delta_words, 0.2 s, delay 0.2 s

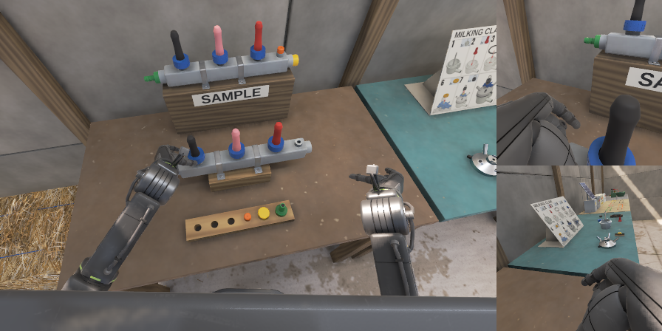R 316 526 306, -15 67 73, 98 0 19, 60, tips 13 -11 103, 13 88 104, 5 37 62, -9 34 55, -18 32 51. L -185 559 387, 42 74 52, 78 0 -62, 43, tips 11 1 104, 12 -72 105, 5 -37 55, -8 -36 48, -18 -34 44. Base. Head 1 58. Camera 711, 0 85 53, 100 0 0

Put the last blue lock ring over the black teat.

R left 2 up 1 near 1 tipaway 0 close 1t500500500i500501500m500499500r500500500l500500500 L left 20 down 1 away 36 tipaway 0 close 4t501496501i501497500m500501507r500503506l501501504 B500500501
